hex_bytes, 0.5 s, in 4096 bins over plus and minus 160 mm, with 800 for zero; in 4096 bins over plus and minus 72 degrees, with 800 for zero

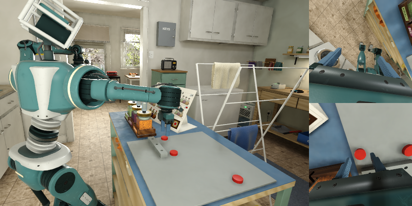R 75 415 940, 0 100 0, 36 0 -93, 58. L -493 182 1179, 0 100 0, 87 0 -49, 110. Base. Camera 469, 1 25 97, 100 -3 0

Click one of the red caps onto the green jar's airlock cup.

7F87FB95E80080080079C800800800800800800000800800800
